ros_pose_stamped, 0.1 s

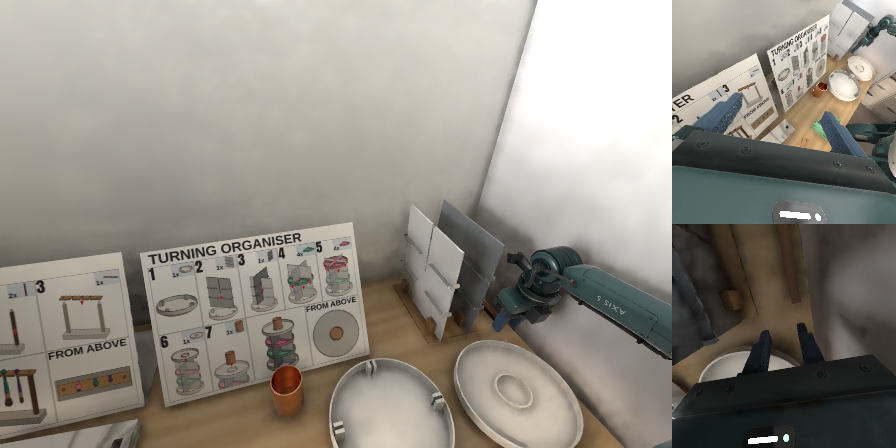R 456 -516 48, 17 1 -98, 1 -100 -1, 36. L 427 405 395, 46 -67 -58, -82 -57 1, 110. Base. Head -14 32. Camera 116 -22 596, 83 -21 -52, -25 -97 0
right_pose: {position: {x: 0.4564, y: -0.5158, z: 0.0481}, orientation: {x: -0.996, y: -0.004, z: -0.087, w: 0.003}}
right_gripper: {position: 0.0364}
left_pose: {position: {x: 0.4269, y: 0.4054, z: 0.3949}, orientation: {x: 0.787, y: -0.411, z: 0.406, w: 0.216}}
left_gripper: {position: 0.1100}
base: {forward: 0.0000, left: 0.0000, turn_left: 0.000}
head: {pan: -0.249, tilt: 0.551}

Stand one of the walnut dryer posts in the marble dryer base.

right_pose: {position: {x: 0.4634, y: -0.5216, z: 0.0451}, orientation: {x: -0.997, y: -0.005, z: -0.078, w: 0.001}}
right_gripper: {position: 0.0524}
left_pose: {position: {x: 0.4268, y: 0.4052, z: 0.3950}, orientation: {x: 0.787, y: -0.411, z: 0.406, w: 0.216}}
base: {forward: 0.0001, left: 0.0000, turn_left: 0.000}
